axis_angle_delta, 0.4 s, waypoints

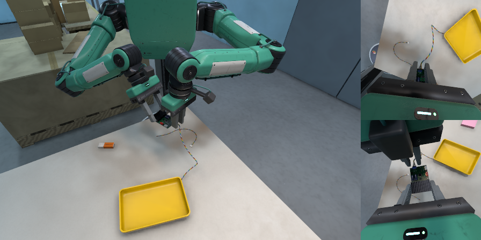R 613 32 176, 32 45 -83, 81 -58 0, 50. L 649 100 175, -5 -6 -100, 79 -61 0, 19. Camera 1131 130 617, -74 -3 -67, -4 100 0

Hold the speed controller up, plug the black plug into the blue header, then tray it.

right position: 0.0 -0.1 0.0; rotation: 0.33 -0.67 0.66 0.1; gripper: 3.9
left position: 0.2 0.2 0.8; rotation: -0.98 0.16 -0.11 0.3; gripper: 2.9
